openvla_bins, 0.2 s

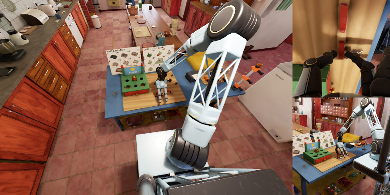R 133 -58 1008, 1 58 81, 21 79 -57, 25, tips 0 -25 176, 30 124 157, 0 23 178, -30 124 157. Base. Camera 860, 0 -57 -82

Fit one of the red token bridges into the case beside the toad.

128 127 127 128 128 128 41 128 128 128 128 128 128 128 128 128 128 128 128 128 128 128
